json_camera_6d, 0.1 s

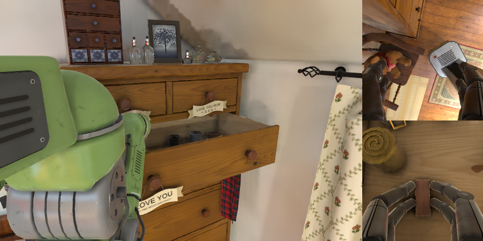R -195 205 845, -23 75 63, 87 -14 48, 26, tips 19 -21 147, 18 21 147, -18 22 147, -18 -22 147. L -458 329 726, 8 93 35, 65 22 -73, 126, tips 18 74 147, 18 -74 147, -18 -74 147, -18 74 147. Camera 1608, 1 -96 -28
{"right": {"position": [-0.195, 0.205, 0.845], "rotation": [-0.444, -0.653, 0.613, 0.865, -0.136, 0.482], "gripper": 0.026, "thumb": [0.019, -0.021, 0.147], "index": [0.018, 0.021, 0.147], "middle": [-0.018, 0.022, 0.147], "ring": [-0.018, -0.022, 0.147]}, "left": {"position": [-0.458, 0.329, 0.726], "rotation": [0.757, -0.283, 0.589, 0.649, 0.221, -0.728], "gripper": 0.126, "thumb": [0.018, 0.074, 0.147], "index": [0.018, -0.074, 0.147], "middle": [-0.018, -0.074, 0.147], "ring": [-0.018, 0.074, 0.147]}}

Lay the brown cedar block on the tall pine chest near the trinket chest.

{"right": {"position": [-0.196, 0.194, 0.843], "rotation": [-0.436, -0.662, 0.610, 0.870, -0.135, 0.475], "gripper": 0.009, "thumb": [0.019, -0.013, 0.144], "index": [0.018, 0.008, 0.143], "middle": [-0.018, 0.009, 0.143], "ring": [-0.018, -0.009, 0.143]}, "left": {"position": [-0.458, 0.330, 0.726], "rotation": [0.757, -0.283, 0.589, 0.649, 0.221, -0.728], "gripper": 0.126, "thumb": [0.018, 0.074, 0.147], "index": [0.018, -0.074, 0.147], "middle": [-0.018, -0.074, 0.147], "ring": [-0.018, 0.074, 0.147]}}
